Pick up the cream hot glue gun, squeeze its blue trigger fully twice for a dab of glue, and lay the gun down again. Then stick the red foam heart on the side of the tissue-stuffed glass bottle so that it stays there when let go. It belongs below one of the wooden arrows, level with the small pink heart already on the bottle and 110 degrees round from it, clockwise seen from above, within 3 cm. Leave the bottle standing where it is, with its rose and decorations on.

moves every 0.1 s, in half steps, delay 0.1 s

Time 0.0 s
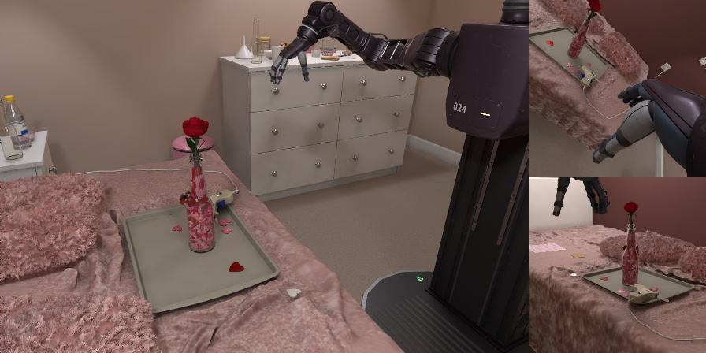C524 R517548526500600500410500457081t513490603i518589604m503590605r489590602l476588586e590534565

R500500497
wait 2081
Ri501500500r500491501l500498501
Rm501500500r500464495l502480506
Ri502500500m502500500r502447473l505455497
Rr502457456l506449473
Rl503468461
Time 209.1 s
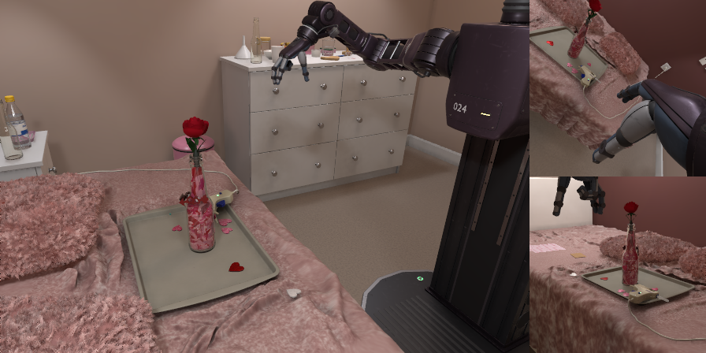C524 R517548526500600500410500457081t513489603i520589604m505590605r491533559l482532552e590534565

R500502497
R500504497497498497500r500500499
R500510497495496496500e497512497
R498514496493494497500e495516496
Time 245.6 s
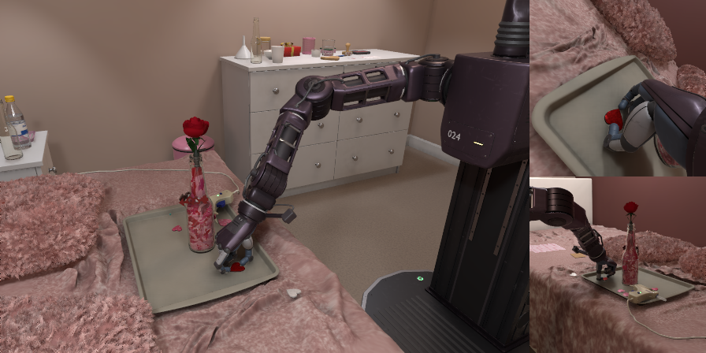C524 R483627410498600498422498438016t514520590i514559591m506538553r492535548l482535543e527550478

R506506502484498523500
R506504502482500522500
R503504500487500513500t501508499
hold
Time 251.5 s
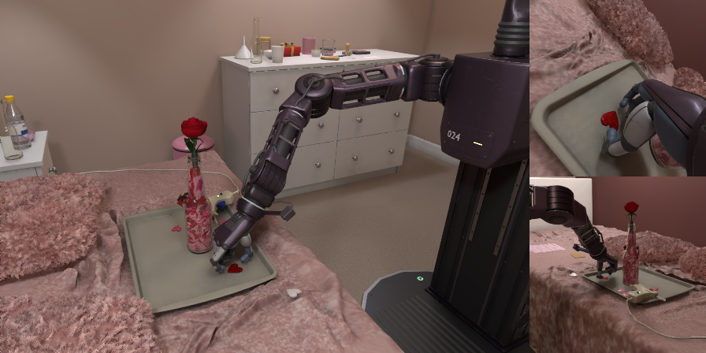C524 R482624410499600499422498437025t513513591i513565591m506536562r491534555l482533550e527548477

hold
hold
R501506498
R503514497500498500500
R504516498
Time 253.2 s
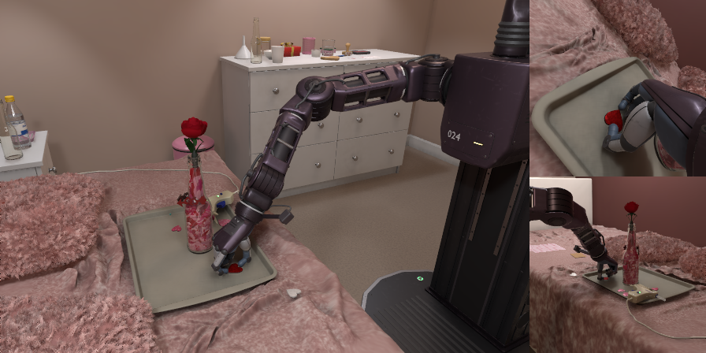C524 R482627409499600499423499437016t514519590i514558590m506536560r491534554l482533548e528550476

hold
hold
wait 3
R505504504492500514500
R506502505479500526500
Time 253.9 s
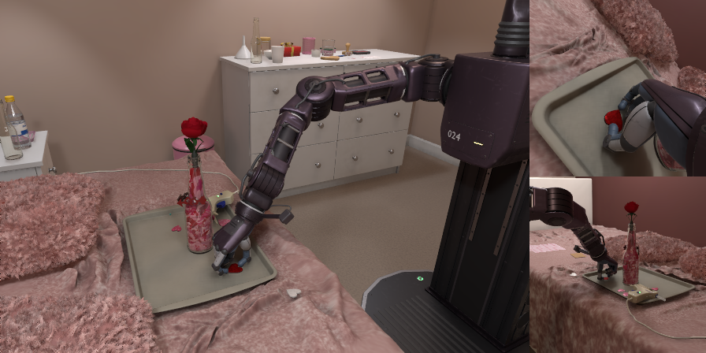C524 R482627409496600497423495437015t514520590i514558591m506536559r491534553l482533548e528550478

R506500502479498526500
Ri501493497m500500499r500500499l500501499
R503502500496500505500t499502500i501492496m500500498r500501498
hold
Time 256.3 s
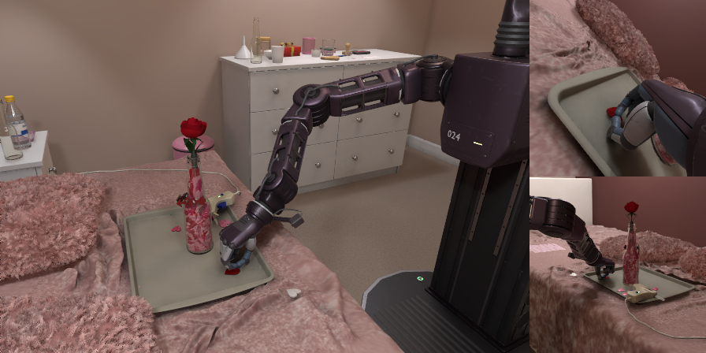C524 R482626409482597485425477438000t515530590i516542590m505537556r492535549l482534545e528557486

Rt499497501i499507502m500500502r500500502
R497498500t499489501i498517502l500500501
Rt498484501i497521501m500500502r500500502l501498503
Rm500500505
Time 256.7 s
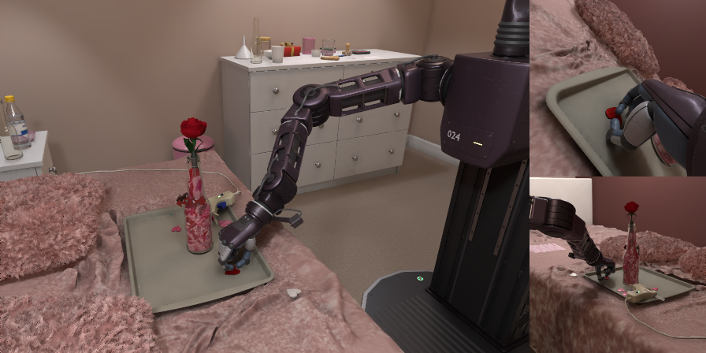C524 R482626409482597485425477438012t514522590i514557592m505537558r492535552l482533547e528556486

R503502500t499488501r500500502
Rt500491500l500500501
Rt500492500r500500502l500500501
R503506500501500498500
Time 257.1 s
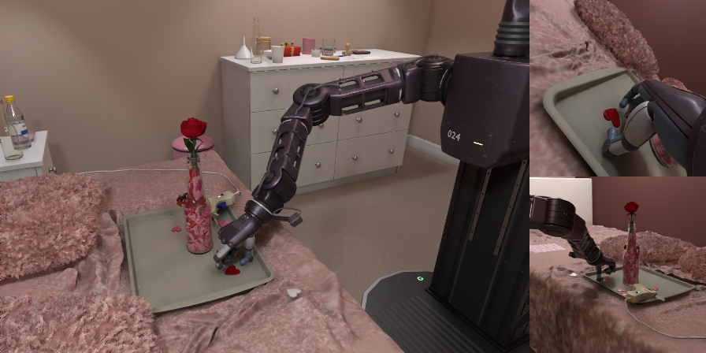C524 R482625409482597485425477438024t513514590i513564592m505537562r492535554l482532549e528556486

R503506500506500492500t501495500
R501504498511500486500r500499501l500501501
R501502498513500484500
R500500497513500484500t502497499
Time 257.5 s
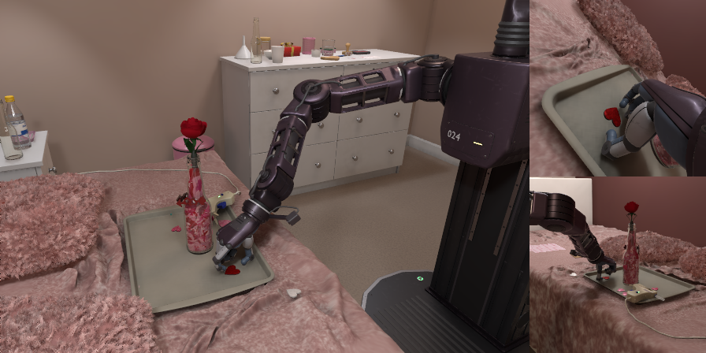C524 R482626409489599491424486437027t513511591i513564592m505537562r492534555l482533550e527552482

R500498497513500484500t502499499e499482466
R500496497513500487500t502500499
R501496498508500491500t500503500
R501496498t499503500
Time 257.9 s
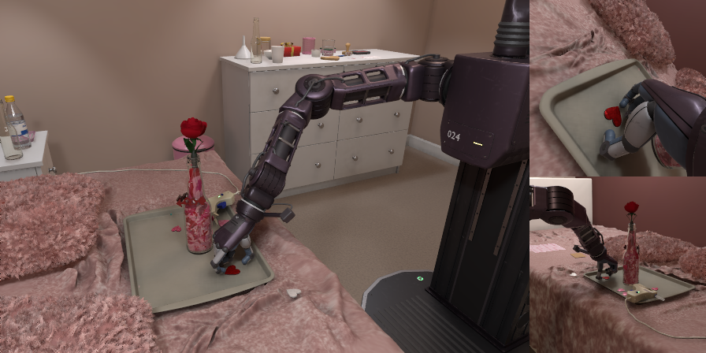C524 R482625409499600499423498436027t515511591i513564592m505537562r492534555l482533550e528549477

hold
Rt499502500
Rt499501500
R498500496502502501500
R495500491502506501500
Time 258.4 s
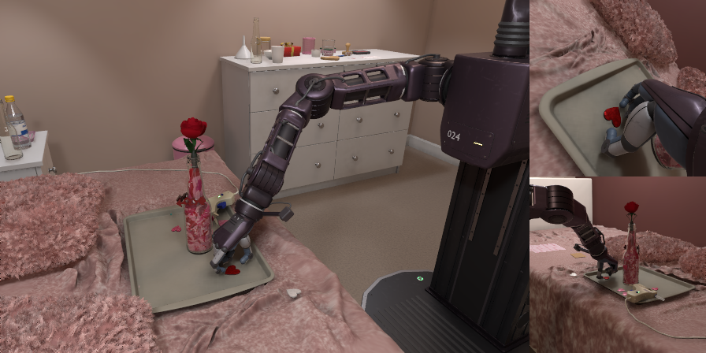C524 R482625409499600499423499436024t514514591i513564592m505537562r492534555l482533550e528549476

R493504489500506500500
R498508493
R500510497
R501508498
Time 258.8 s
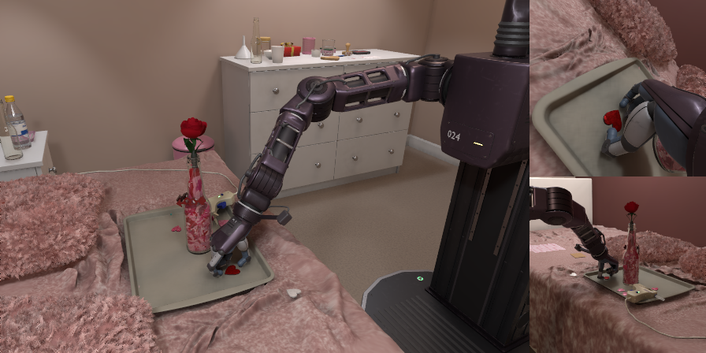C524 R480626408499600499421499439024t513514591i513564591m505537562r492534555l482533550e528550474

R503508500i500501500
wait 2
Rt500502501i500499501
Rt501504501i501496501
hold
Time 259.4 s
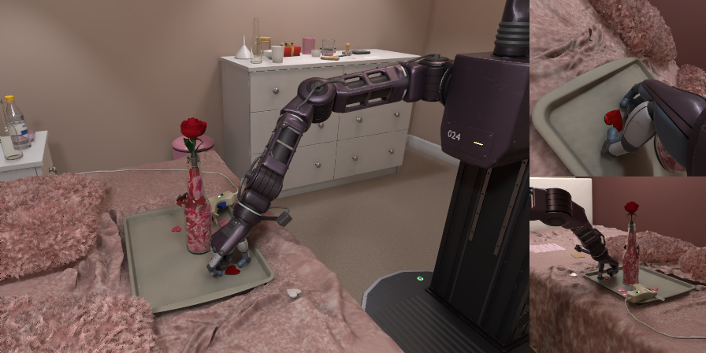C524 R481627408499600499421498439023t513515590i513564591m505537562r492534555l482533550e528551474

Ri501495500
Ri500495500
Rt501502500
Rt500499500i500499500
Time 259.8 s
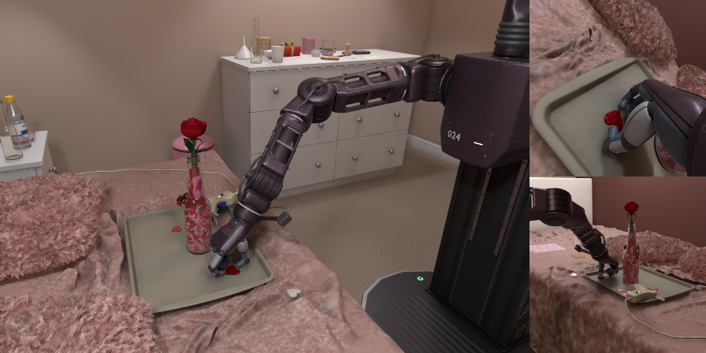C524 R481627408499600499421498439017t513518590i514558591m505537562r492534555l482533550e528551474

Rt500502499i500496499m500500499r500500499l500500499
R502506501t500503500m500500498r500500498l500500498
hold
Rm500500498
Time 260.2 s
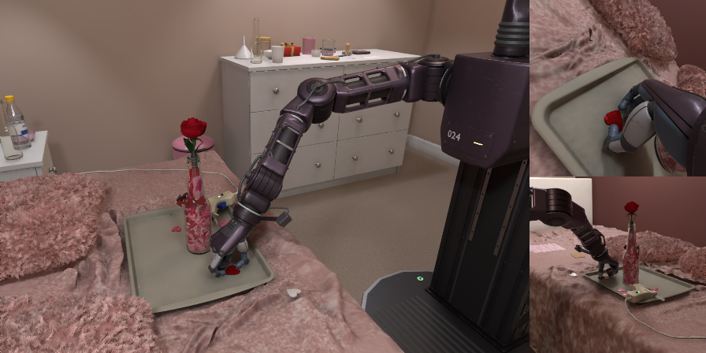C524 R481627408499600499421498439016t514519590i514558591m505537560r492534553l482533548e528551474

Ri500496499
Rl500500499
Ri501495499r500501499
Rm500500499
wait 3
R503506503490502515500t500502499
R505504504480500528500
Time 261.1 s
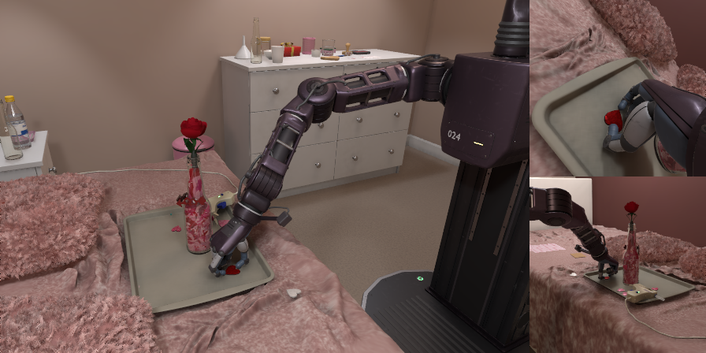C524 R480627408498600499421498439016t514519590i515558591m505537559r492535553l482533548e528551475

R505504504480500525500
Rt500502500i501493498m500500499r499500499l500501499
R500506500t500503500i501492497m500500498r499500498
Rl500501498
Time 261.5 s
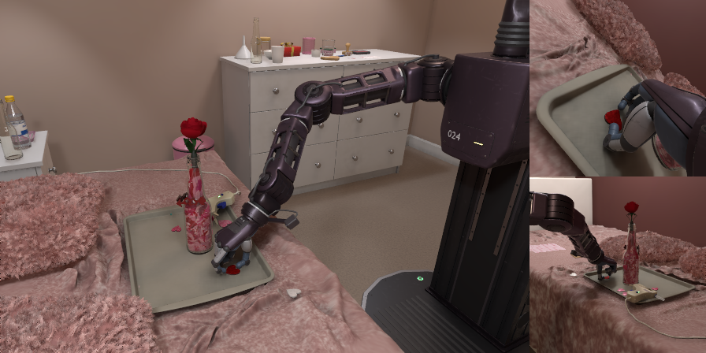C524 R481626408486598489422482440015t514520589i514559592m505537558r492535552l482534547e528554481

Rt500504499i501491496m500500498r500500498
R500500500t500507499i502489496r500501498l501500498
Rt500507498i502489495m500501498
Rt500508498i502488495r500501498
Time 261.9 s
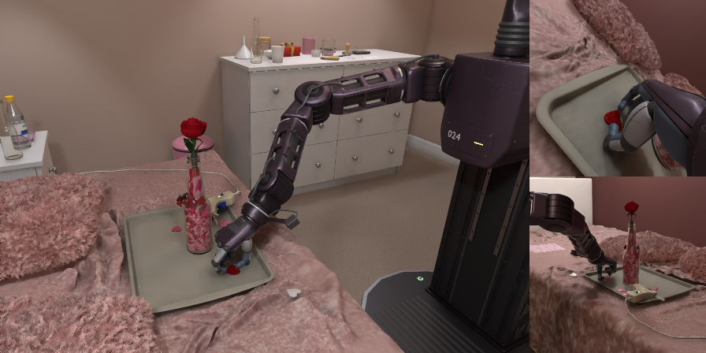C524 R481626408486598489422482440015t514520590i514558592m506537556r491535550l482534545e528554481

Rt500510497m500501498l500501499
R501500498
hold
hold
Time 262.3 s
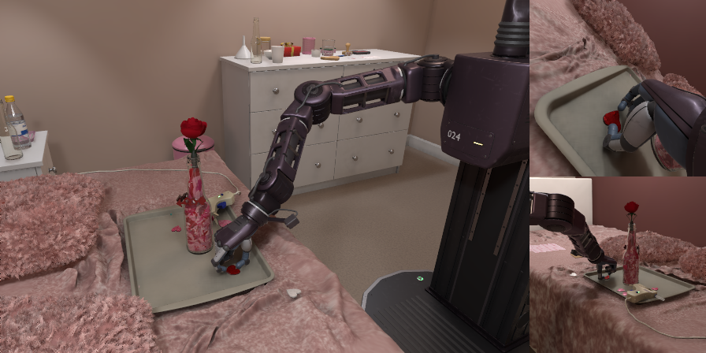C524 R480625408485598488422481441015t514519591i515556590m506538554r491536548l482535544e528554481

R500502500t501510496i501493498m500500499r500501499l500500499
Rt501510496i500496500
Rt501510497
Rt500509497i500497500
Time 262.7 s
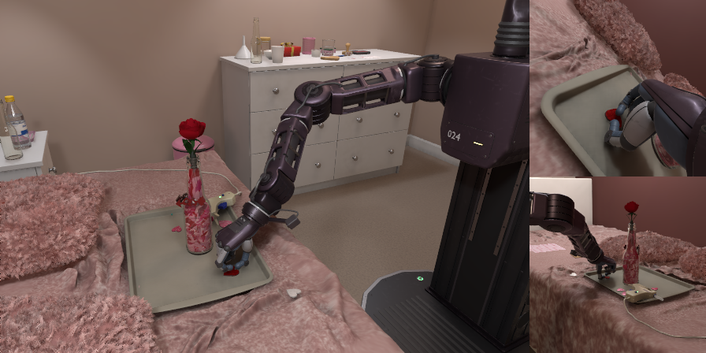C524 R481626408486598488422482440003t515526589i516544587m506538553r491537547l481535543e528554481

hold
hold
Rt500505499i500502501m500500501r500499501l500500501
Rt499498501i498510503m500498503r500498504l501499503
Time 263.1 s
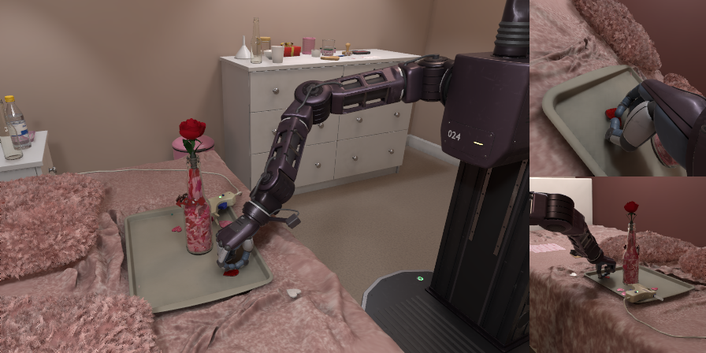C524 R481625408486598488422482440000t516528589i517542587m506538553r491537547l481535543e528554481

Rt498492501i497517504m500498506r500498507l500499504
Rt498492501i497515503m500499507r500499504l501498505
Rt498492501i499509501
Rt499495500m500501504r500500502
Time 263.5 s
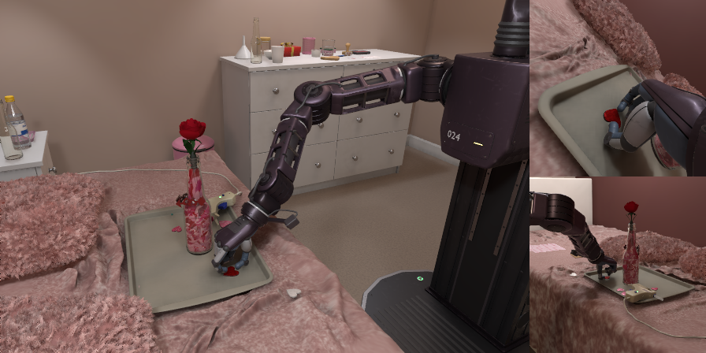C524 R480626408486598488422482440015t514520591i514559591m506536560r492534553l482533548e528554481

Rr500499502l500500502
Rr500500502
Rt500499500r500500501
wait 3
Rt501504500i500495500
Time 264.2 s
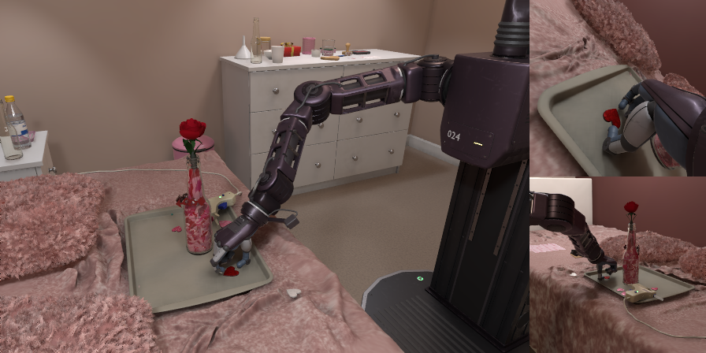C524 R480626408485598489422482440019t513517590i514560591m506537562r492534555l482533550e528554481

hold
Rt501504500
R501498498t500503500i500496500
hold
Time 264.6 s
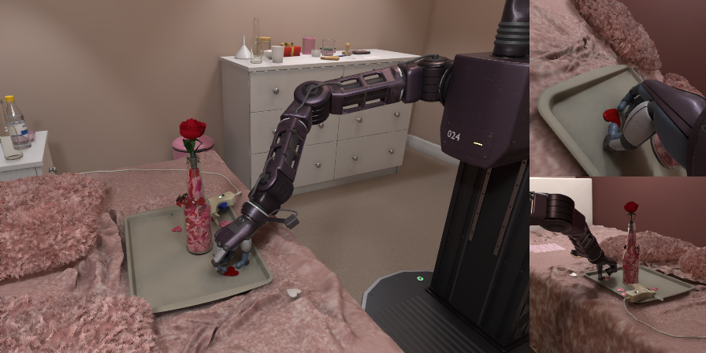C524 R480626408485598489422482440013t514521590i514555591m506537562r492534555l482533550e528554481

Rt500503500i500498500
Rt500502500
Rt500502499i500497499m500500499l500500499
Rt500507497i501492497m500500497r500500498l500500498
Rt501511495i502489494l501500498
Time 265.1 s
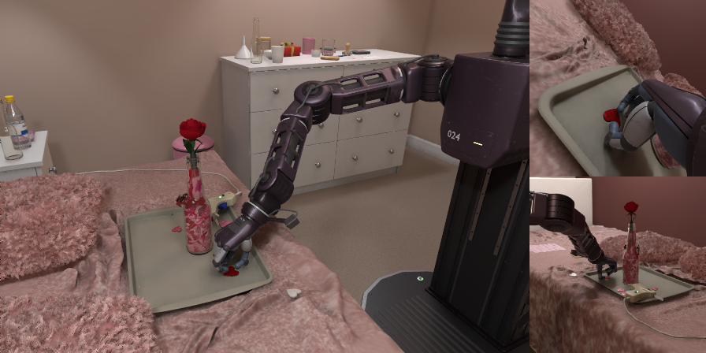C524 R481626408485598489422482440008t514523590i515550590m506537561r492534555l482533549e528554481

Rt500501500i499503501m500500501r500500501l500500501
Rt500498502i499507503
Rt500496503
hold
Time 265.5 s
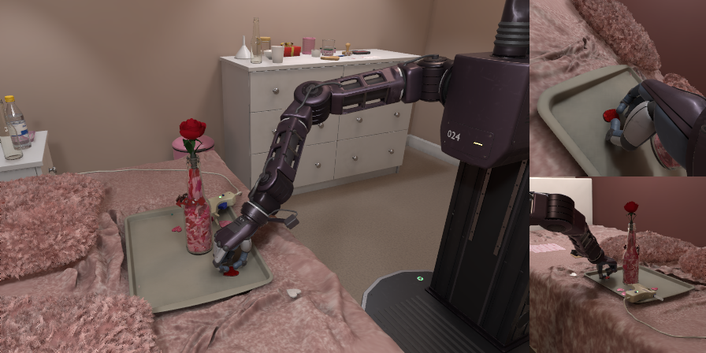C524 R480626408485598489422481440006t514526590i515552591m506537562r492534556l482533550e528554481

hold
Rt500499500
Re502516510
Re506536518
R503500500e510548523
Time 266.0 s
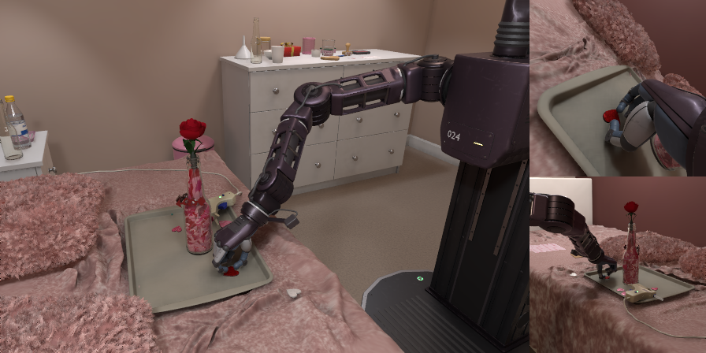C524 R480626408485598489422482440007t515525590i515553591m506537562r492534556l482533550e528557483

Re512550520
Re515552517
Re517552514
Re520552511
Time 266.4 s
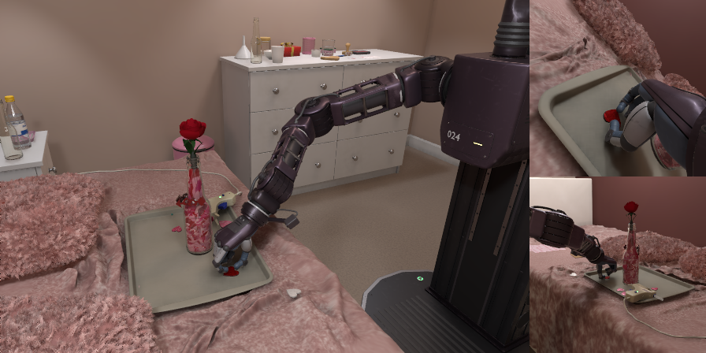C524 R481626408486598489422482440007t515525590i515553591m506537562r492534556l482533550e531566486

Re522552505
Re524550502
Re525550497
Rt500497500i499503500e522540498
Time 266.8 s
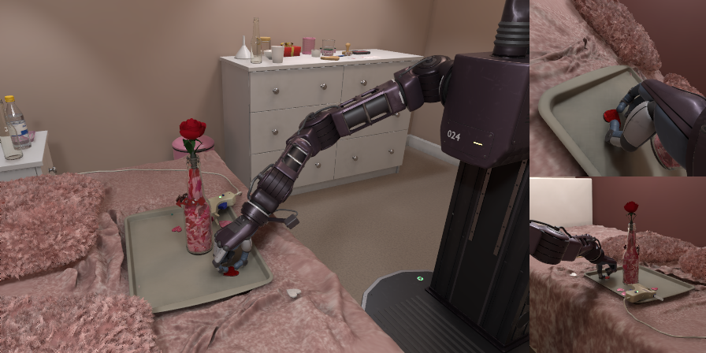C524 R481626408486598489422482440007t515525590i515553591m506537562r492534556l482533550e535576486

R502498501
R503496500502492501500
R504496498504478498500i500501500
R505496497505468497500
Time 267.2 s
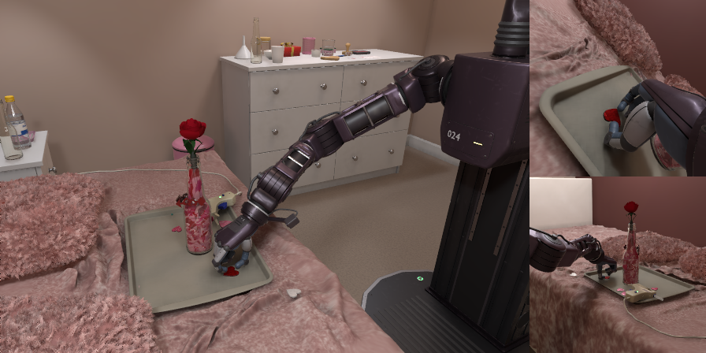C524 R481625408487598489426483435012t514523590i514556591m506537562r492534556l482533550e536578487

R505496497508464496500
R505494497508464496500
R505496497508464496500
R505496497507464495500
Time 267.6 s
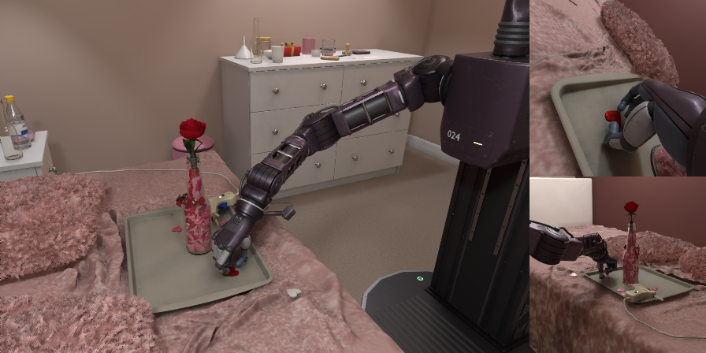C524 R482625407492599492443488418012t514523590i514556591m506537562r492534556l482533550e534573486

R504496495507462495500
R507496495507462495500
R507496495508462496500
R507496495508464496500
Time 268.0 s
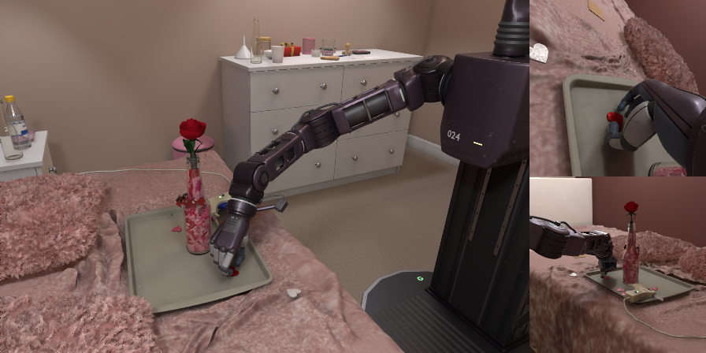C524 R483624407497600495465494406012t515523590i514556591m506537562r492534556l482533550e533571481

R507496495508464496500
R507496495505470497500
hold
hold
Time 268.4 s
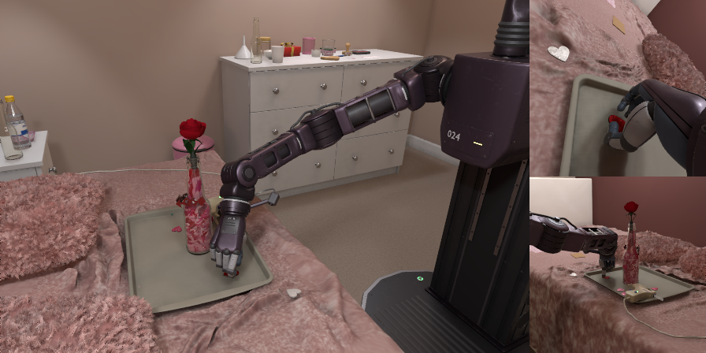C524 R484624406500600498484498401012t514523590i514556591m506537562r492534556l482533550e533569474

hold
R500504500
R499512502500498500500
R500514500
R500512500
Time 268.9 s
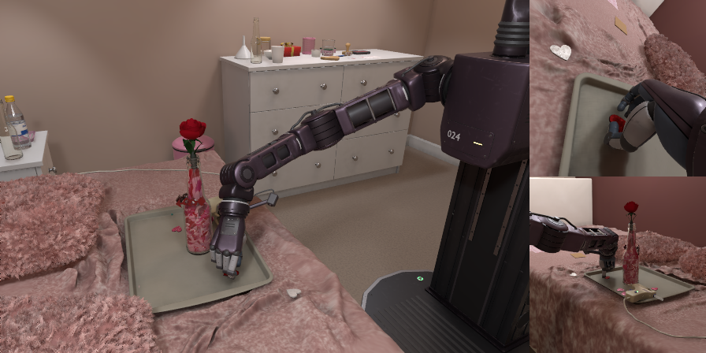C524 R483626406500600498485498401012t514523590i514556591m506537562r492534556l482533550e534569472

R501506498
R503504500
hold
hold
Rt500505501i500496501
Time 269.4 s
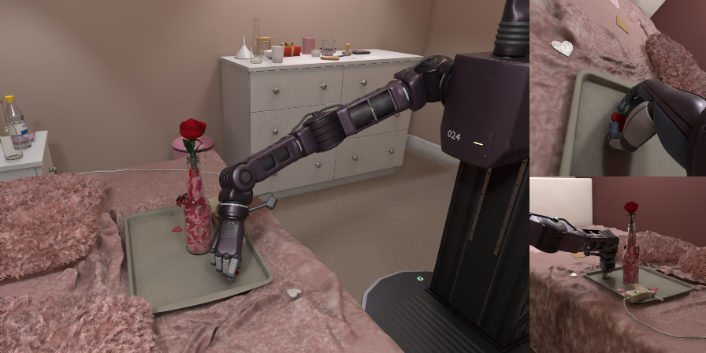C524 R483627406500600498485498401012t514523590i515556591m506537562r492534556l482533550e534569471

hold
Rt500504500i500496500
Ri500495500
Rt500498499i500499499
Rt501502498i501495498m500500499r500500498l501500499
Rt501503498m500500497l501500498
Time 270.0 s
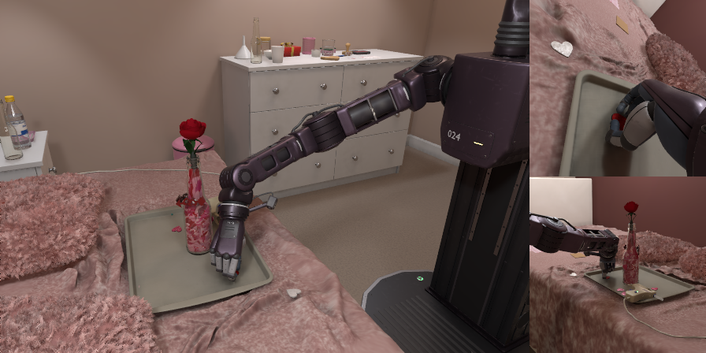C524 R483627406500600498485498401007t514526590i515552591m506537562r492534556l482533550e534569471

Rt501505498i501494498r500500497
Ri501493498m500500497l500500498
Rt501506498i501492497m500500497r500500498l500500498
Rt501507498r500500498
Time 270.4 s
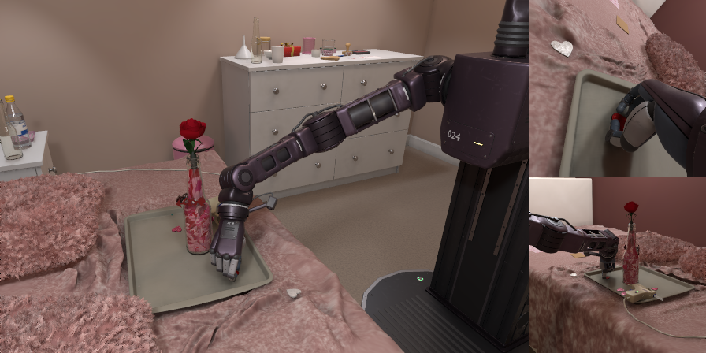C524 R483627406500600498485498401006t514526590i515552591m506537558r492534553l482533548e534569471

Rt501508497i502491496m500500497r500500498l501500498
Rt501509497i502490496r500500498
hold
Rt501510496i501490495m500500498r500500498l500500498
hold
R500504503
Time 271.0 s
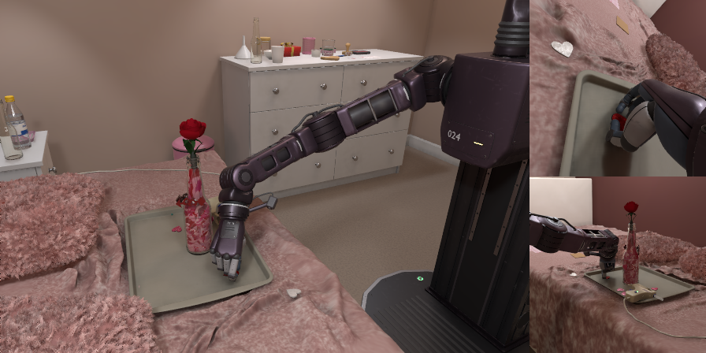C524 R483627406500600498485498401006t514526590i515552591m506537554r492534549l482533544e534569471

hold
Rm500501499r500501499l500501499
R500502503
R502500501
R500496500
R500494500t502510496r499501499l500501500
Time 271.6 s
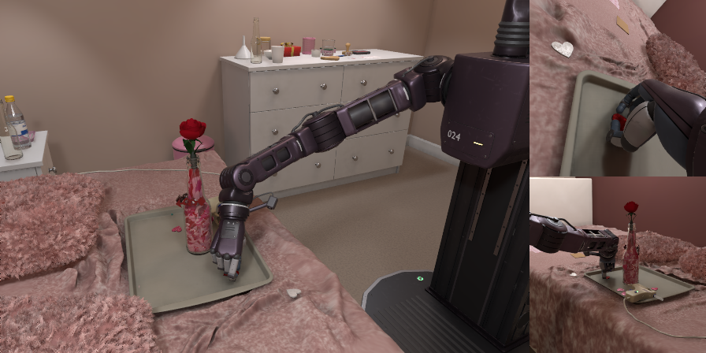C524 R483627406500600498485498401006t514526590i515552592m506538553r492535548l482534543e534569471

R499492502
R499488502
hold
hold
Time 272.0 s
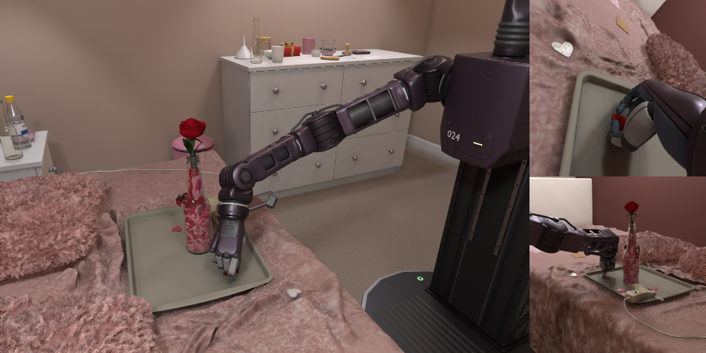C524 R483626406500600498485498401006t514526591i515551592m506538553r491535547l482535543e534569472

R501492498
hold
R501494498
Rt501507497i501494498r500501499
